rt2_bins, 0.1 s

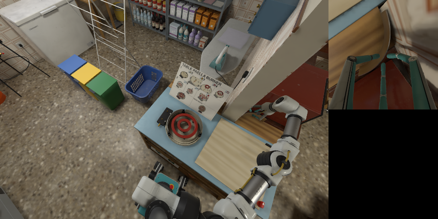R 838 -361 885, 29 11 -95, 88 35 31, 26, tips 0 -19 200, 17 10 199, -17 10 200. Base. Camera 109 22 1798, 42 23 -88, 47 -88 -1

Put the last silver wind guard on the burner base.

0 129 129 124 128 129 128 217 128 128 128 128 128 128 128 128 128 128 128 128
